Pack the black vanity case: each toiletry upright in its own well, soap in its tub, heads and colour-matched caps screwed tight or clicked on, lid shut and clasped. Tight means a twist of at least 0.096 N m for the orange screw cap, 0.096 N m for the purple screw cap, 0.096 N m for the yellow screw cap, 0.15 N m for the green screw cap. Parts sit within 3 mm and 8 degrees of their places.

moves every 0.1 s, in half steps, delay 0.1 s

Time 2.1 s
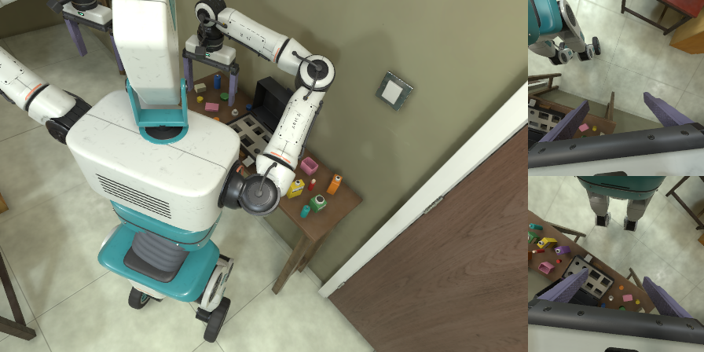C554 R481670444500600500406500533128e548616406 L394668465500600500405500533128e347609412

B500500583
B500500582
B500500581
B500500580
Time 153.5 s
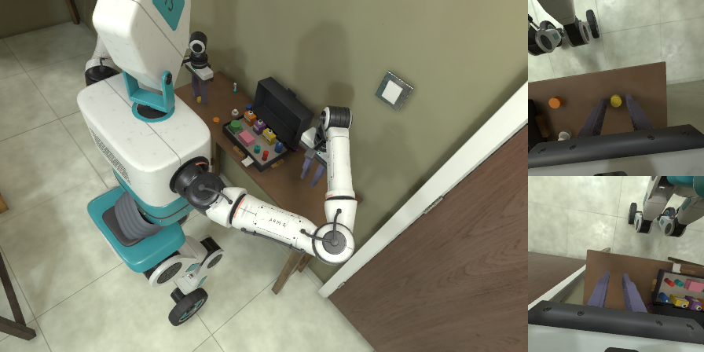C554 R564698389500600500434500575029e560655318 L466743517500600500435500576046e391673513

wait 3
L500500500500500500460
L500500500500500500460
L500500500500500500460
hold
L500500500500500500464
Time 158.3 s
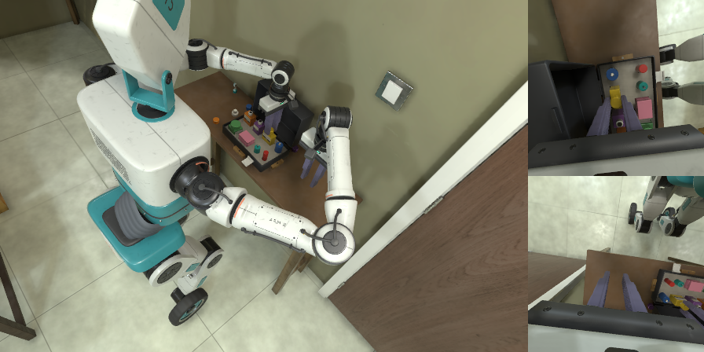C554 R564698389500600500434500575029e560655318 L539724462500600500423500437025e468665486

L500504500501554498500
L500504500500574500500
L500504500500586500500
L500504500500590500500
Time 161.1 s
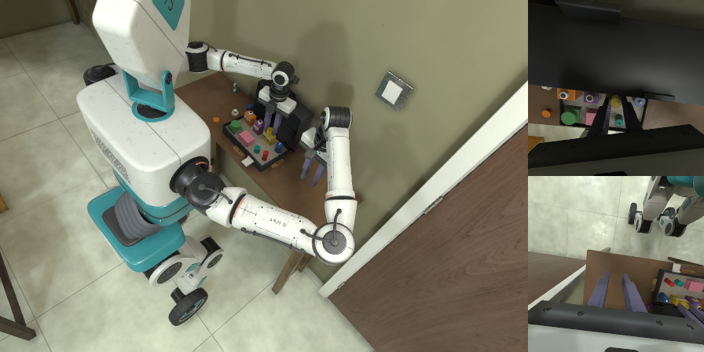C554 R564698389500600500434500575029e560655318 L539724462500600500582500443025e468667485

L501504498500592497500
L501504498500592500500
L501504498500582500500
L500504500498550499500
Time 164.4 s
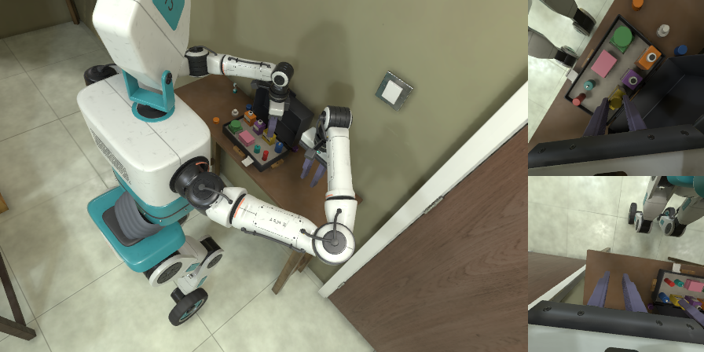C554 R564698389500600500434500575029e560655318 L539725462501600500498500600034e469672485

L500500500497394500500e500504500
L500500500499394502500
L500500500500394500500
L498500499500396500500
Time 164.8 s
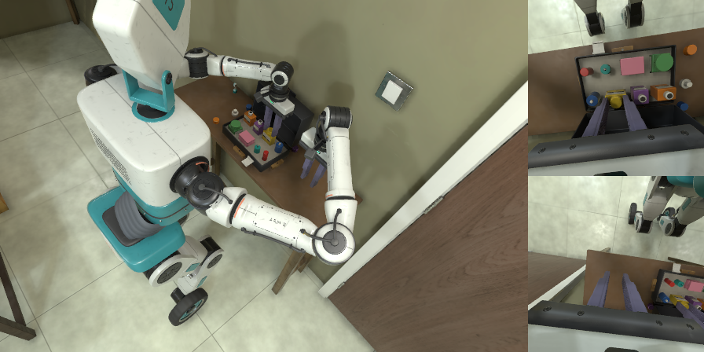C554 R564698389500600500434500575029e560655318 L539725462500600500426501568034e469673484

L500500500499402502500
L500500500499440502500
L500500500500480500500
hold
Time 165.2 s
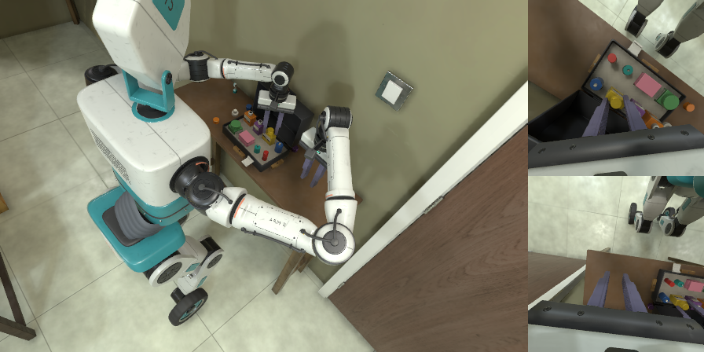C554 R564698389500600500434500575029e560655318 L539725462500600500400500508034e469675483

hold
L500500500500500500466
hold
hold
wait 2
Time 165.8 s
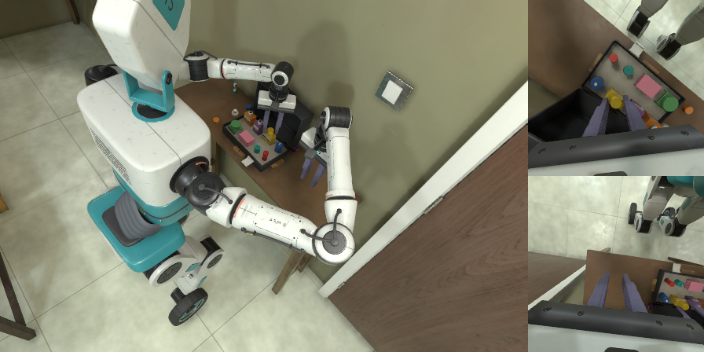C554 R564698389500600500434500575029e560655318 L539725462500600500400500507033e469676483

hold
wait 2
L500502500500516500500
L500504500500542500500
L500506500500566500500
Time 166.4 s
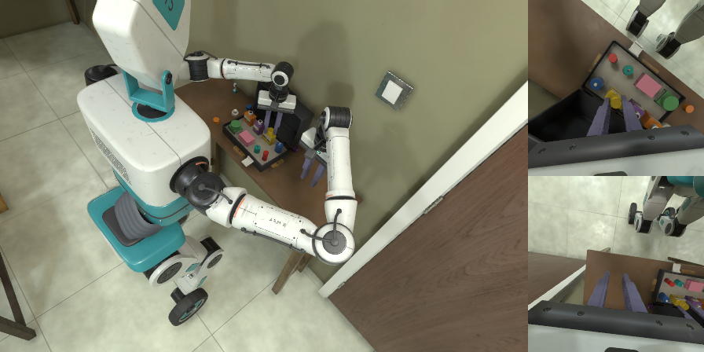C554 R564698389500600500434500575029e560655318 L539725462500600500401500512025e469675483

L500506500500582500500
L500504500501590498500
L500504500501592498500
L502504501500592500500
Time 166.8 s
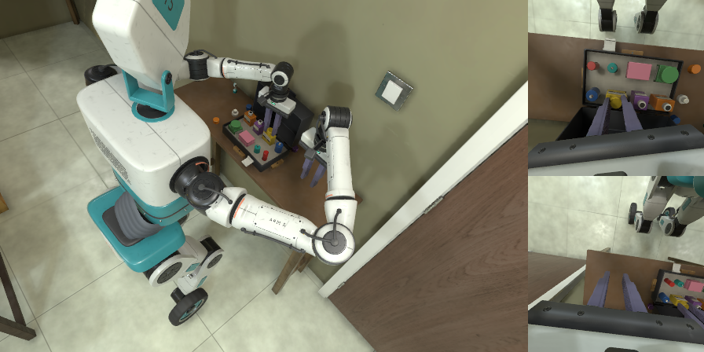C554 R564698389500600500434500575029e560655318 L539725462501600500424501564025e469675484

L502504501500594500500
L501504498501594498500
L501504498501594498500
L501504498500594500500
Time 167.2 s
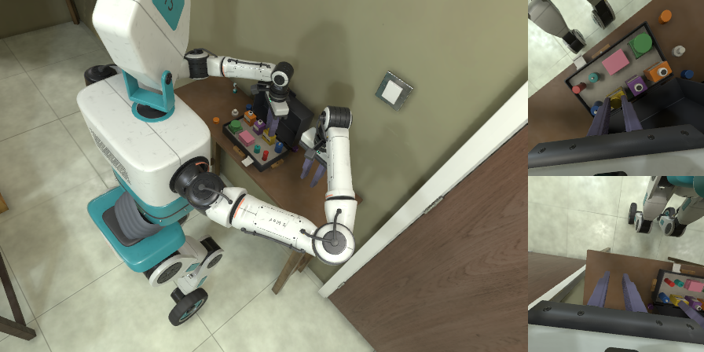C554 R564698389500600500434500575029e560655318 L539725462500600500484500599025e469673484

L501504498500592500500
L501504498501592498500
L501504498500594497500
L501504498498594499500
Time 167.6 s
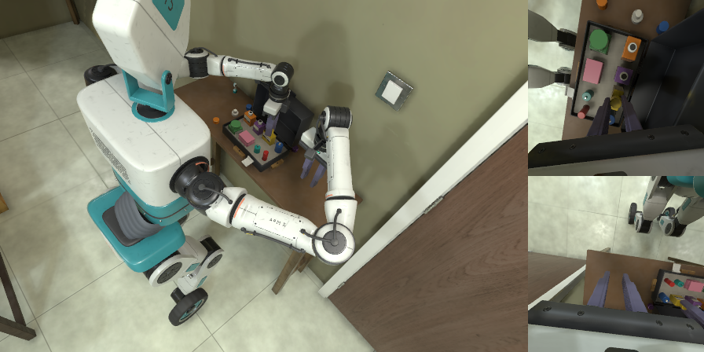C554 R564698389500600500434500575029e560655318 L539725462500600500551500586025e469672484

L501504498500594500500
L501504498501594498500
L501504498501594498500
L501504498500592500500
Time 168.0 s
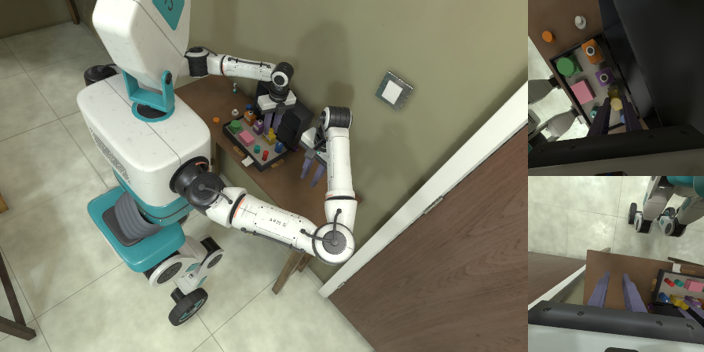C554 R564698389500600500434500575029e560655318 L539725462500600500592500540025e469672485

L501502498498592499500
L501504498498594499500
L501504498500594497500
L501504498501592498500
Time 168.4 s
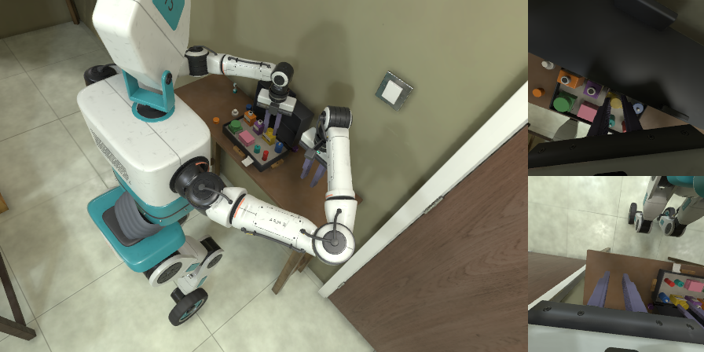C554 R564698389500600500434500575029e560655318 L539725462500600500593500462025e469671485

L501504498500574500500
L501504498498554499500
L501504498498544499500
L501504498498540499500
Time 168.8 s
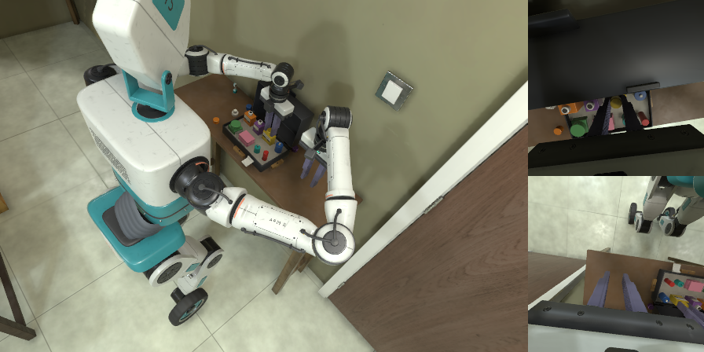C554 R564698389500600500434500575029e560655318 L539725462500600500562500422025e468671485

L500504500500540500500
L500502500500540500500
L500502500500526500500
L500502500500510500500
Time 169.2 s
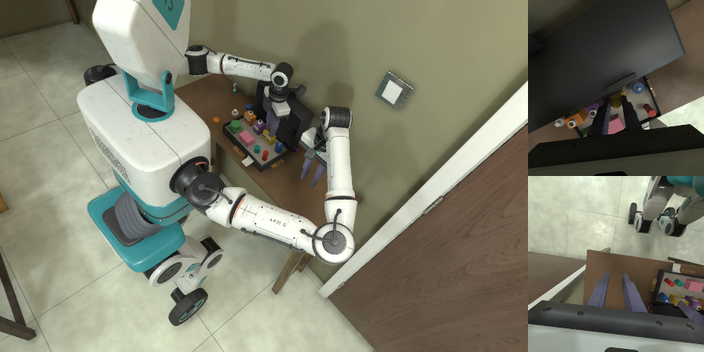C554 R564698389500600500434500575029e560655318 L539725462500600500532500405025e468670485

hold
hold
L501502498500502500521
hold
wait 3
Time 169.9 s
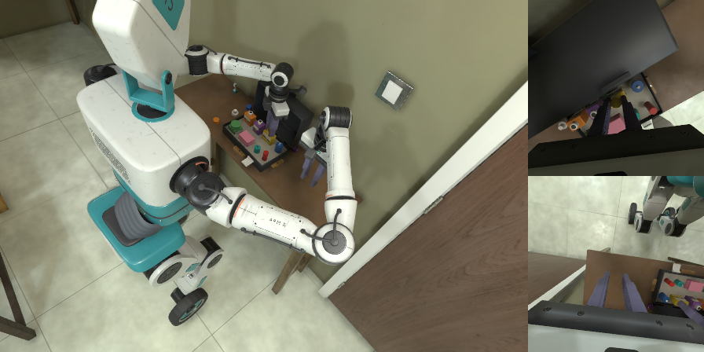C554 R564698389500600500434500575029e560655318 L539725462500600500529500404026e468670485

hold
hold
hold
L500484500
L496466502500496500500
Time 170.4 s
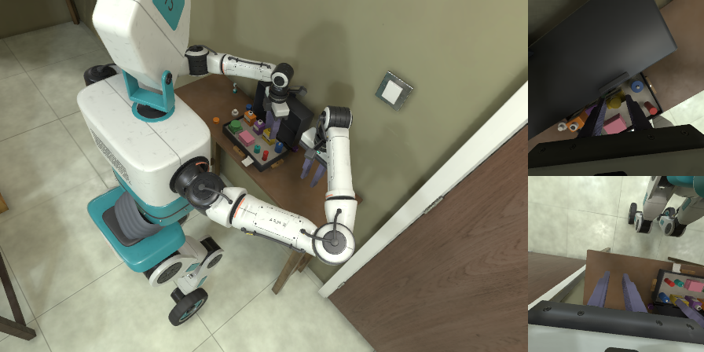C554 R564698389500600500434500575029e560655318 L539726462500600500528500404046e468670485

L481458510500478500500
L464460519500454500500e473476537
L451476525498430499500e462480547
L447496527499414502500e455496546
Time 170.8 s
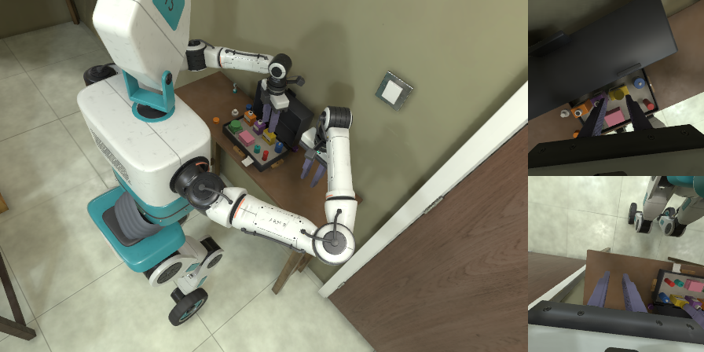C554 R564698389500600500434500575029e560655318 L535717464501600500545500410046e465666489

Re500500500 L447508527499408502500e455490543
L450508524499406502500e456490539
L453504523499406502500e458500533
L455506520499406502500e462508528
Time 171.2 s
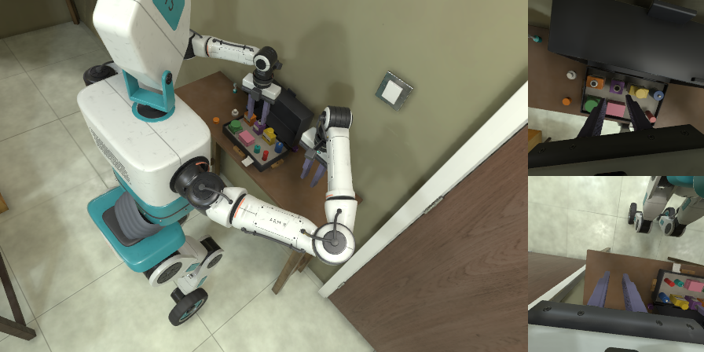C554 R564698389500600500434500575029e560655318 L525717469501600500587499451046e455664499

L458506520497406503500e464506525
L460504521499406502500
L460506521499406502500
L458506520499406502500
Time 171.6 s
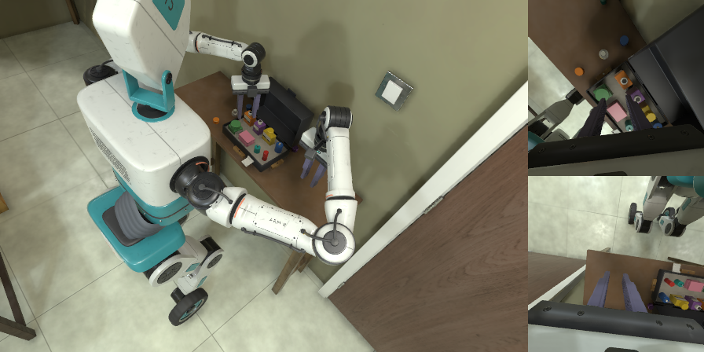C554 R564698389500600500434500575029e560655318 L514719475501600500596499529046e446666505

L458506520499406502500
L460506521499406502500e459504518
L457506522499406502500e456496519
L455506523499406502500e459502516
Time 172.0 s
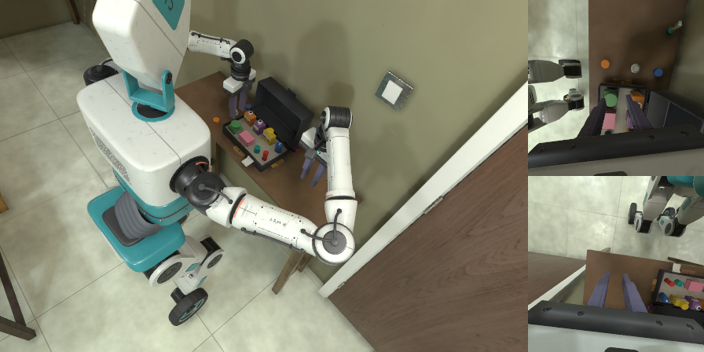C554 R564698389500600500434500575029e560654318 L506720479501600500560499580046e437668509

L455506523499408502500e455508515
L453508523499408502500e453506513
L449522525499408502500e442510515
L451536525499412502500
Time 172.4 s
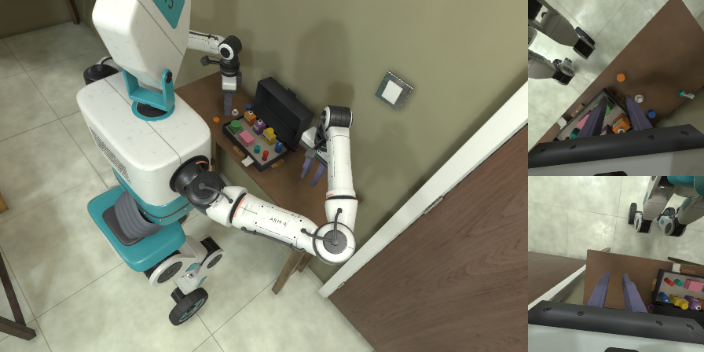C554 R564698389500600500434500575029e560654318 L495721484501600500485500599046e426668513

L464548519499434502500
L476558511499460502500
L488554506500482500500
L496542502
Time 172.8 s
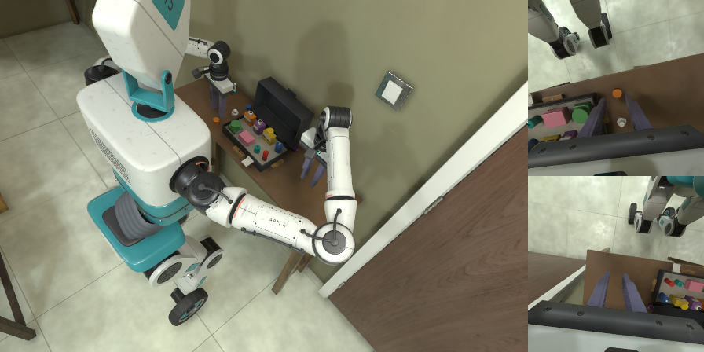C554 R564698389500600500434500575029e560655318 L486732488500600500439500579046e416674514

L498522499
L500506500
hold
hold
hold
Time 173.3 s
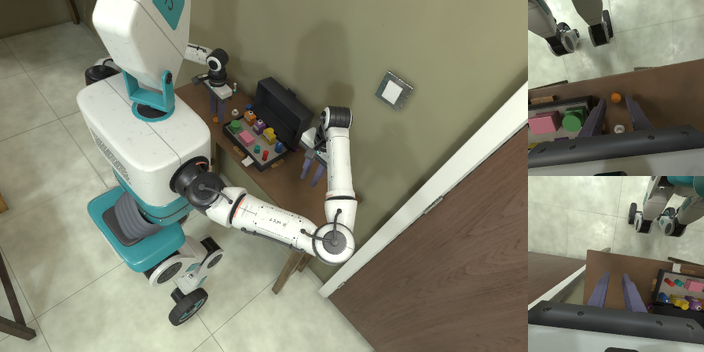C554 R564698389500600500434500575029e560655318 L486737489500600500437500578046e415676514

L498512499500498500500
L497524497
L497528497
L500524500
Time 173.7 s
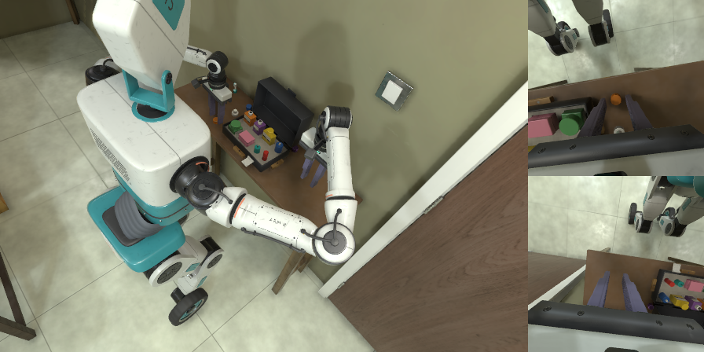C554 R564698389500600500434500575029e560655318 L485741488500600500436500577046e415677514

L500514500
L500506500
hold
L500500500
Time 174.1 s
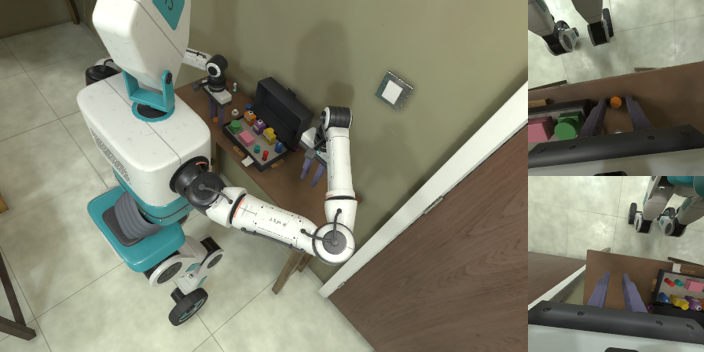C554 R564698389500600500434500575029e560655318 L485743488500600500436500577046e414679514

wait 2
L500500500502500501460
L500500500502500501460
L500500500500500500460
hold
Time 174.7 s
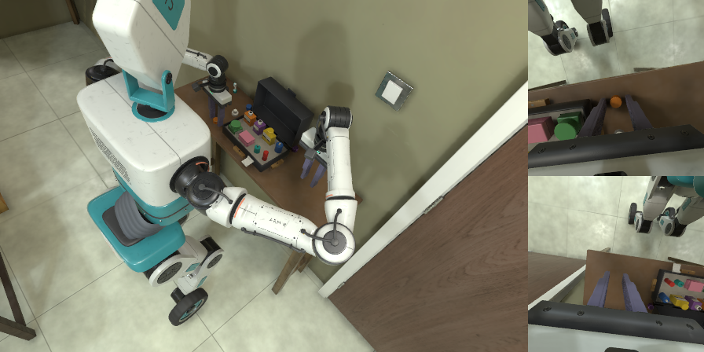C554 R564698389500600500434500575029e560655318 L485743488500600500436500577046e415679514

L500500500500500500460
L500500500500500500475
hold
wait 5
L500484500
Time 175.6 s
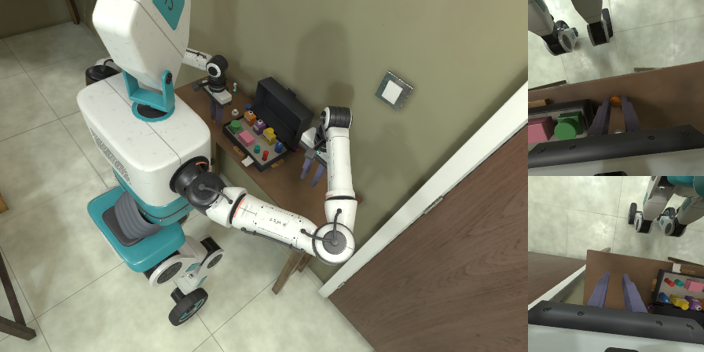C554 R564698389500600500434500575029e560655318 L485743488500600500436500577025e415679514

L503466500500498500500
L511444499500486500500
L523428498499470502500e530462501
L537434496499446502500
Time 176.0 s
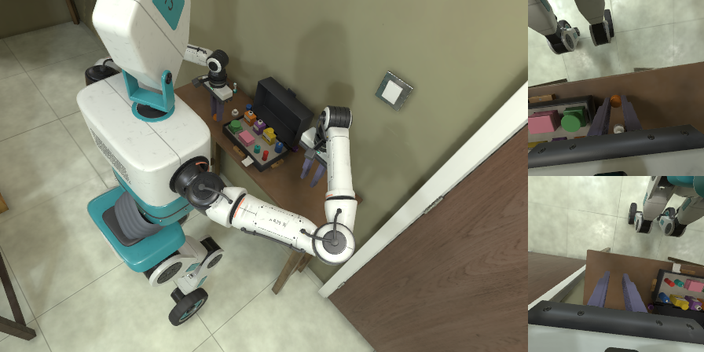C554 R564698389500600500434500575029e560655318 L486736488500600500433500574025e416676514

L552448496500422500500
L558464495500412500500
L558476495500412500500
L556480494501412498500
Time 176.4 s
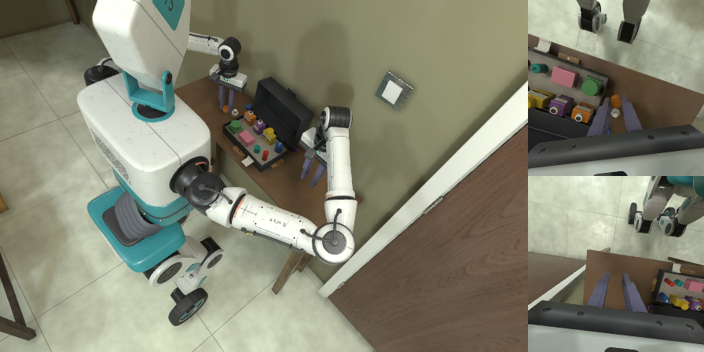C554 R564698389500600500434500575029e560655318 L497724487499600500405499530025e428670512

L556480494501410498500
L561478495501410498500e553480479
L563478495501416498500
L558482495500432500500
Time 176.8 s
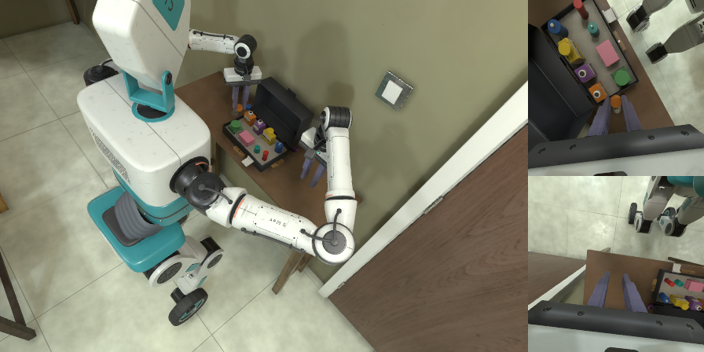C554 R564698389500600500434500575029e560655318 L509720486499600500407499463025e440667508

L547488497500452500500
L528504497501474498500
L511518499
L502518501501498498500
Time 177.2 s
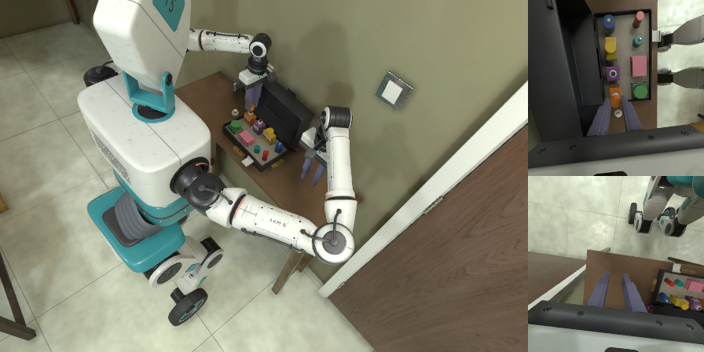C554 R564698389500600500434500575029e560655318 L520717485499600500428499431025e449665503

hold
hold
hold
hold
L498508499
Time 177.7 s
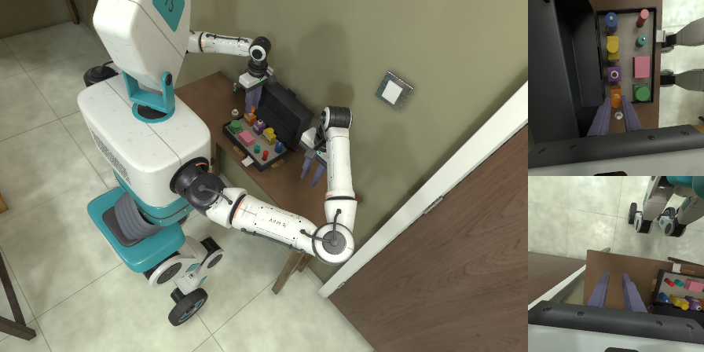C554 R564698389500600500434500575029e560655318 L520720485499600500429500430025e449667503

L498516499
L500520500
L502518501
L500510500
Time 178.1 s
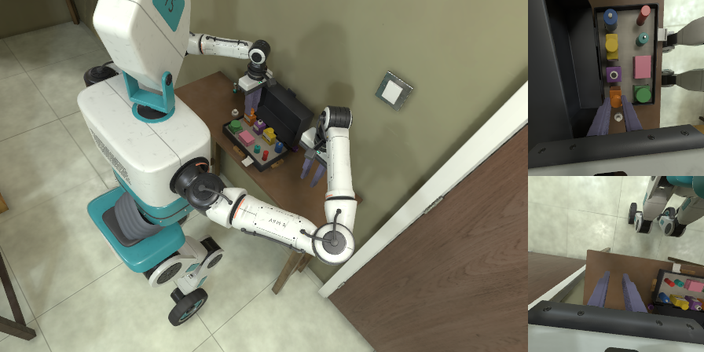C554 R564698389500600500434500575029e560655318 L520723485499600500429500430025e448668503

hold
hold
hold
L500502500500514500500
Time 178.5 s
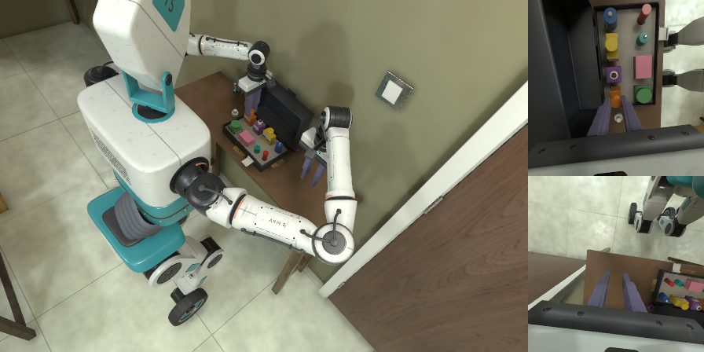C554 R564698389500600500434500575029e560655318 L520724485500600500429500430025e448669504

L500504500500542500500
L500504500500566500500
L500506500500580500500
L500504500499588502500
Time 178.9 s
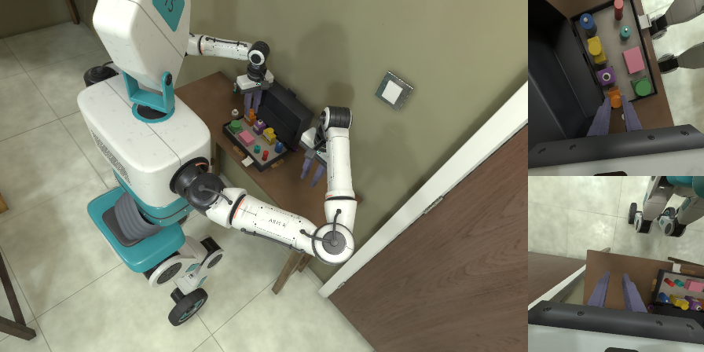C554 R564698389500600500434500575029e560655318 L520724485500600501408500460025e448669504

L500504500499592502500
L500504500500594500500
L500504500500592500500
L500504500500592500500
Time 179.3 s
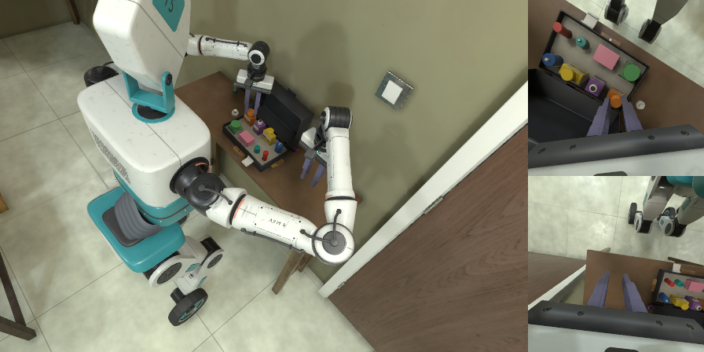C554 R564698389500600500434500575029e560655318 L520724485500600500404500528025e448669504

L500502500500592500500
L500504500500592500500
L500504500500592500500
L500504500500592500500
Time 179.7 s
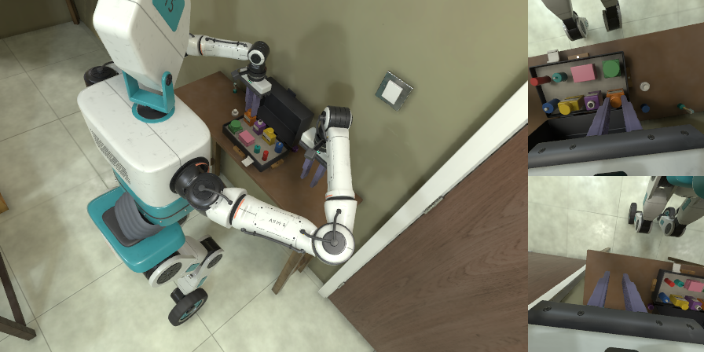C554 R564698389500600500434500575029e560655318 L520724485500600500437500578025e448669504

L500504500500592500500
L500504500502592501500
L500504500502590501500
L499504502500590500500
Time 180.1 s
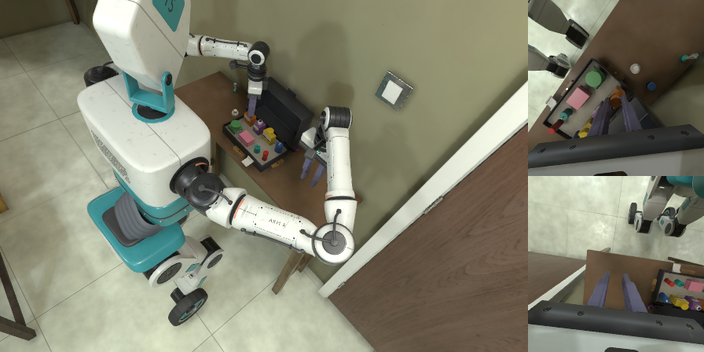C554 R564698389500600500434500575029e560655318 L520724485500600500511500599025e448670504

L499504502500592500500
L500504500500592500500
L500504500502592501500
L500504500502592501500
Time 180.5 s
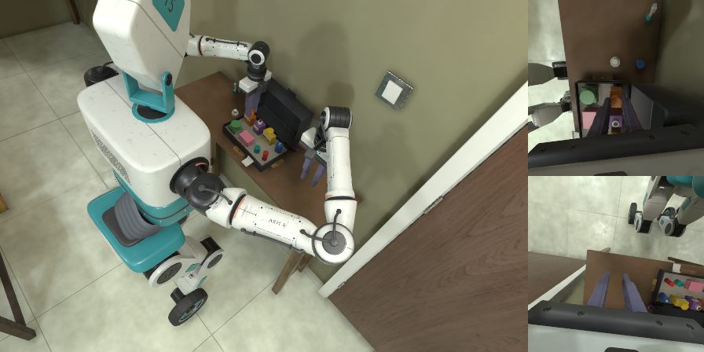C554 R564698389500600500434500575029e560655318 L520724485500600500572500569025e448670504

L499504502500590500500
L499504502500590500500
L500504500500592500500
L500504500500592500500
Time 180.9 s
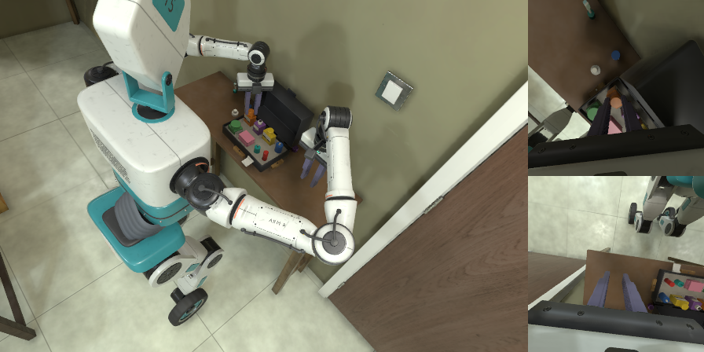C554 R564698389500600500434500575029e560655318 L520724485500600500600500507025e448670504

L500504500500592500500
L500504500500592500500
L500502500500590500500
L500502500500590500500
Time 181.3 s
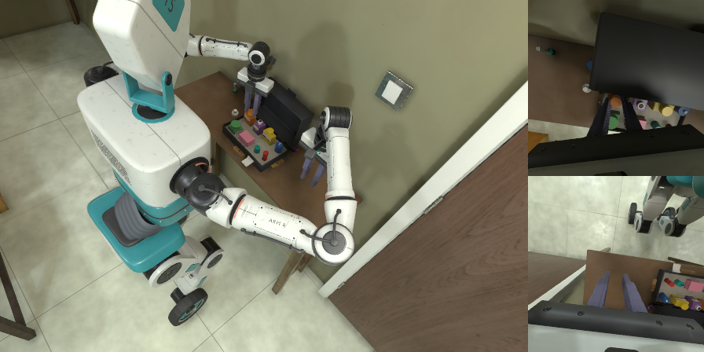C554 R564698389500600500434500575029e560655318 L520724485500600500586500448025e448670503

L500504500500592500500
L500504500500592500500
L500504500500590500500
L500504500500566500500
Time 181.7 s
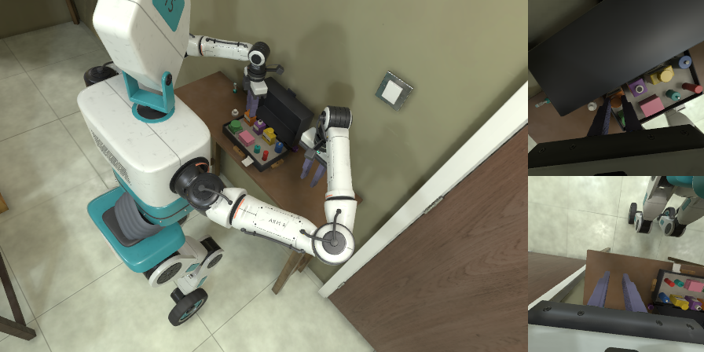C554 R564698389500600500434500575029e560655318 L520724485500600500533501406025e448670503

L500502500500530500500
hold
hold
L500502500500500500510
L500502500500500500509
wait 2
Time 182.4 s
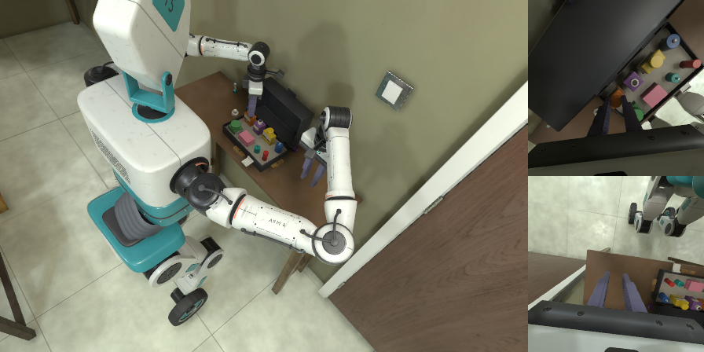C554 R564698389500600500434500575029e560655318 L520724485500600501502501400025e448670503

hold
hold
L500500500
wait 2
L500500500500472500500e500496500
